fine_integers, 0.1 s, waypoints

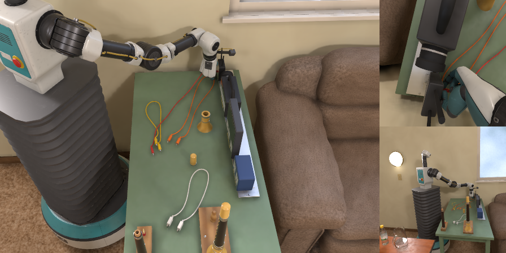R 613 -405 804, 71 15 -69, -67 -15 -72, 0, tips 13 39 104, 18 57 110, 6 45 63, -10 43 56, -22 42 51. Base. Camera -580 -967 1922, 56 33 -76, 52 -86 1
61345,-40491,80386,-18985,15265,-6637,0,1293,3868,10420,1823,5664,10962,631,4532,6285,-1021,4334,5604,-2202,4206,5113,0,0,0

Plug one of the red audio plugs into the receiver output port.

61330,-41026,80354,-18965,15226,-6697,0,2246,6508,8373,2638,2722,8256,628,4533,6341,-1037,4255,5606,-2142,4186,5156,-1,-21,-2
